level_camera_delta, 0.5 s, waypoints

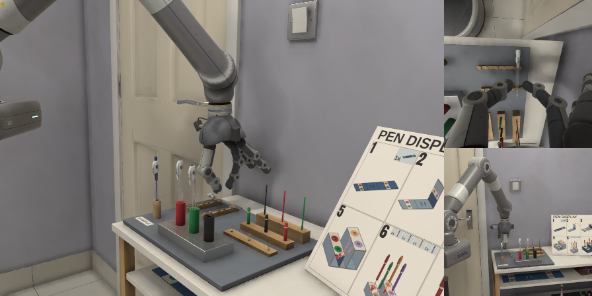R 11 277 978, 7 99 8, 78 -11 61, 17, tips 0 -21 176, 30 124 157, 0 19 178, -30 124 157. Base. Camera 1118, 0 19 98, 100 -3 0

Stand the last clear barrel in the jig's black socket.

R501543504497498499501t500500500i500500500m500500500r500500500 B500500500
